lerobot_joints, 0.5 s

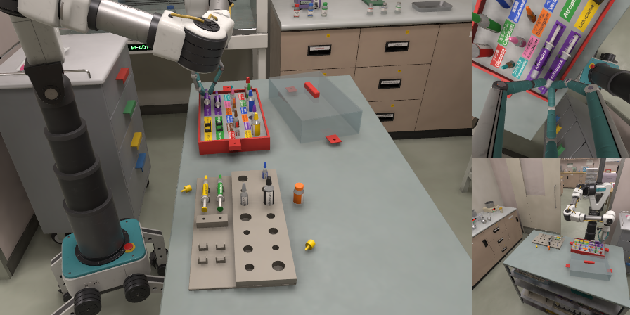R joints 67 26 -78 99 -110 98 86, 440 -11 64, -2 -5 -100, -96 27 1, 6, tips 0 -17 199, 4 3 198, -4 3 199. Torso joints 460. Base. Camera 151 -1183 629, 26 78 -57, 94 -34 -4
{"j1.pos": 67.2, "j2.pos": 25.6, "j3.pos": -77.5, "j4.pos": 98.8, "j5.pos": -110.1, "j6.pos": 98.3, "j7.pos": 85.7, "grip.pos": 3, "thumb_x.pos": 0.0, "thumb_y.pos": -16.9, "thumb_z.pos": 198.6, "index_x.pos": 4.4, "index_y.pos": 3.3, "index_z.pos": 198.4, "middle_x.pos": -4.4, "middle_y.pos": 3.2, "middle_z.pos": 198.7, "t1.pos": 460.2, "forward.pos": 0.0, "left.pos": 0.0, "turn_left.pos": 0.0}

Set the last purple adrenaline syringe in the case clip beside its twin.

{"j1.pos": 66.5, "j2.pos": 25.4, "j3.pos": -78.2, "j4.pos": 98.4, "j5.pos": -111.1, "j6.pos": 97.5, "j7.pos": 85.6, "grip.pos": 2, "thumb_x.pos": 0.0, "thumb_y.pos": -5.8, "thumb_z.pos": 194.6, "index_x.pos": -8.3, "index_y.pos": -4.7, "index_z.pos": 192.5, "middle_x.pos": 8.7, "middle_y.pos": -4.7, "middle_z.pos": 192.7, "t1.pos": 460.2, "forward.pos": -0.1, "left.pos": -0.1, "turn_left.pos": 0.0}
